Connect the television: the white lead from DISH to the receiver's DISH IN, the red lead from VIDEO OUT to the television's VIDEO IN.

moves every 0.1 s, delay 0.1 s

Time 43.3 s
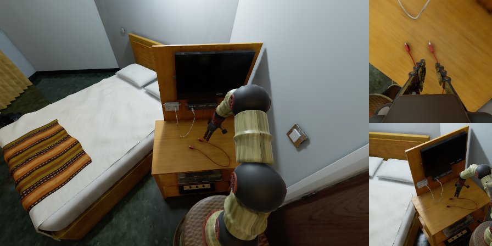C549 R540715405483598507563505578030e546568330

R483532515506482501500
R493530507504489500500
R498524501
R500517499
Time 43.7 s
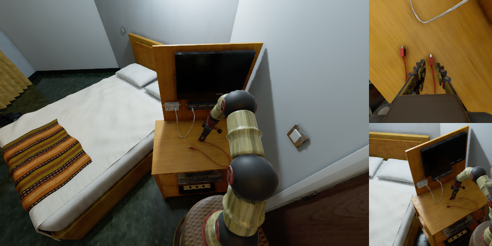C549 R535727410482598509546501589030e544577336

R500509497501500500500
R500502499
hold
hold
hold
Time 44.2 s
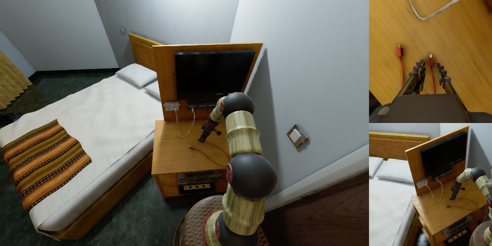C549 R535731410482598510546500589030e544580338

R500499499
R501501499
R501503499
R501504499
R501504499
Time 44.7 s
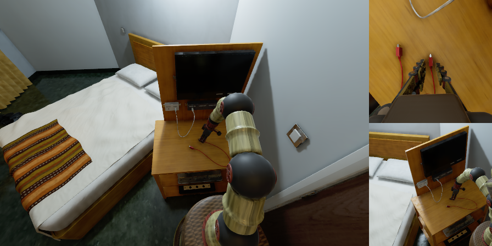C549 R535733410482598510546500589030e545582339

R501503499
R501503499500501501500
R500503499
R500504499
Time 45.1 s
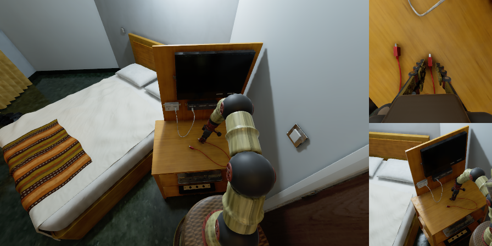C549 R536735410481598510547501588030e545583339

R499504499
R499503499
R499501499
R500501499
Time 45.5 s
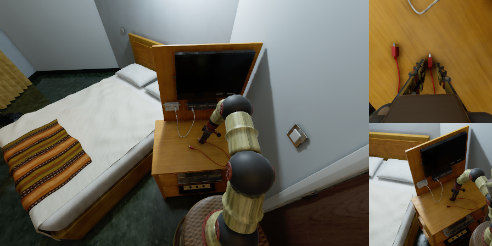C549 R535737410481598510547501588030e545585340

R500501499
R500501499
R500498499
hold
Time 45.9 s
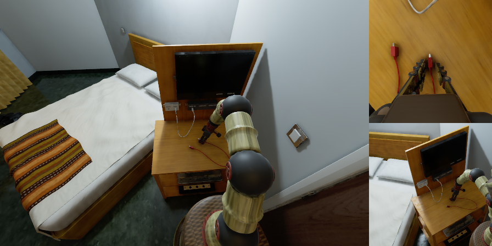C549 R535737410481598509547501588030e545585341

hold
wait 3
R499498499500500500471
hold
hold
